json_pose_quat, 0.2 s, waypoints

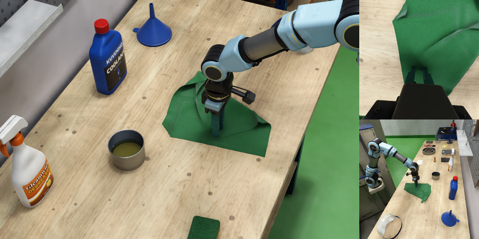R 551 -440 15, 0 1 -100, -73 -68 -1, 19. Camera 929 447 1164, -19 -63 -75, -94 34 -4
{"arm": {"position": [0.551, -0.440, 0.015], "rotation": [0.003, -0.918, 0.397, 0.001], "gripper": 0.019}}

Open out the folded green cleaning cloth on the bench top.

{"arm": {"position": [0.549, -0.441, 0.014], "gripper": 0.009}}
